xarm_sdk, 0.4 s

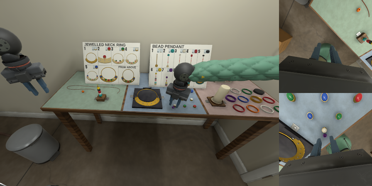R 580 -137 39, 0 0 -100, -46 -89 0, 28. L 452 501 180, 0 0 -100, 56 -83 0, 30. Head 7 41. Camera 142 13 488, 75 9 -66, 12 -99 0
right.set_servo_cartesian([580.3, -136.9, 38.9, 179.9, 0.0, -27.3])
right.set_gripper_position(217)
left.set_servo_cartesian([452.5, 500.8, 180.0, 180.0, -0.1, 33.7])
left.set_gripper_position(233)
head.move(6.9, 40.6)

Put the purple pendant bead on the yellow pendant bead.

right.set_servo_cartesian([580.2, -136.4, 35.6, 179.9, 0.0, -27.3])
left.set_servo_cartesian([452.3, 500.6, 180.1, 180.0, -0.2, 33.7])
